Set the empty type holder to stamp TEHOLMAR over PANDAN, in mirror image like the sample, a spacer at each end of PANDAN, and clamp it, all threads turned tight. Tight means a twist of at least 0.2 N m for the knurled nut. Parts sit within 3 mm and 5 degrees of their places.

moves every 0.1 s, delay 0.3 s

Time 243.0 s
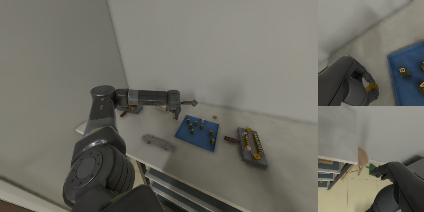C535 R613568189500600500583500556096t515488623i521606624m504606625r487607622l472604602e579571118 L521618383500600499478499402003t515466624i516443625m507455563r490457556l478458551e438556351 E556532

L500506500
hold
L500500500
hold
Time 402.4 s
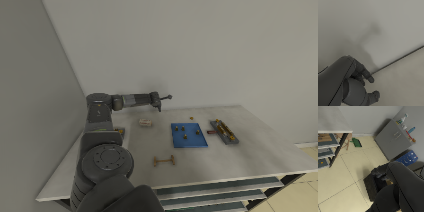C534 R619568193501600500583500556096t515488623i521606624m504606625r487607622l472604602e585572122 L508624430514598514508513401010t515470624i516436625m506456574r490460566l478461559e443565354 E556532

L568461490501505503500e555490507
L559467488500504504500e552489503
L549479488498502504500
L539493489496499504500
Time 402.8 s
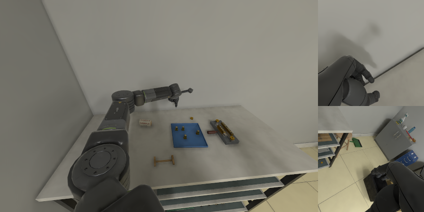C534 R619568193500600500583500556096t515488623i521606624m504606625r487607622l472604602e585572122 L538610429511598514501514401010t515470624i516436625m506456574r490460566l478461559e466563359 E556532

L530506490495497504500
L523513490494497504500
L516517491494497503500
L512517492495497502500
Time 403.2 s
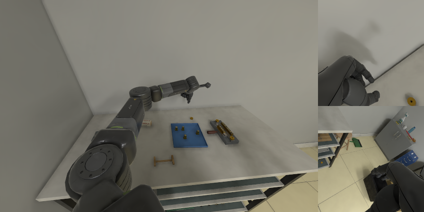C534 R619568193500600500583500556096t515488623i521606624m504606625r487607622l472604602e585572123 L556604424506599510499510401010t515470624i516436625m506456574r490460566l478461559e484561358 E556532

L509514493496498502500
L506510494497499502500
L503506496498499501500
hold
